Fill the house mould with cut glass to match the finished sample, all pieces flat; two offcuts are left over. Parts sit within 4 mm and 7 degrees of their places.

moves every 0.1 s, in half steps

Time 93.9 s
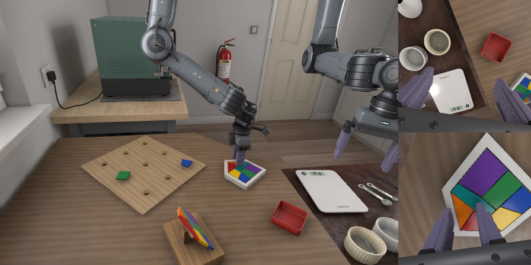C529 R544634434503600500512500401037e470532442 L603584367493600497408495540094e606539457

R498442487503502469540
R497426478506502458540
R496422469507500452540
R500428467506498455500e416468508
R501446473504500466500
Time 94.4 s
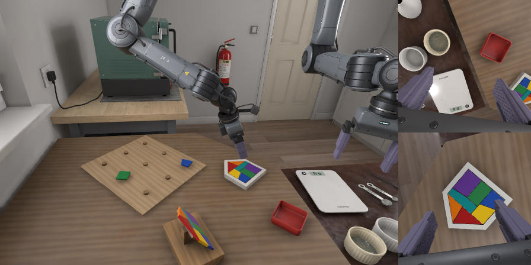C529 R543615427540592505512500401094e447525441 L603584367493600497408495540094e606539457

R502466484503500479500
R503484493502500489500
hold
R501500502499500498500
hold
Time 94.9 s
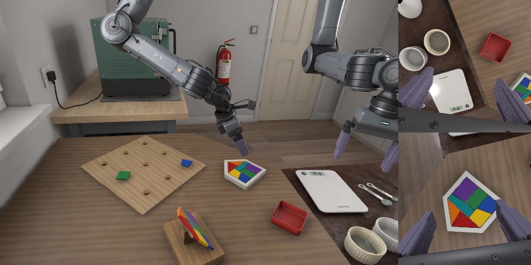C529 R543612426547588505512500401094e442523442 L603584367493600497408495540094e606539457

hold
hold
hold
hold
hold
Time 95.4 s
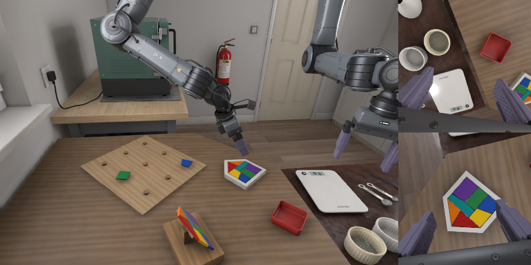C529 R543612426547588505512500401094e442523443 L603584367493600497408495540094e606539457

hold
hold
hold
hold
hold
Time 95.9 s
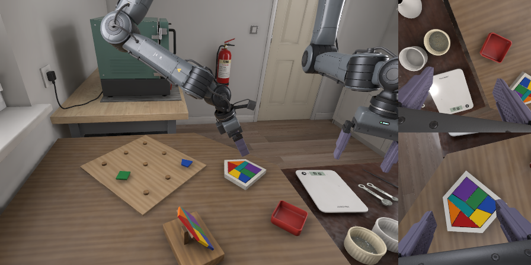C529 R543612426547588505512500401094e442523443 L603584367493600497408495540094e606539457

done
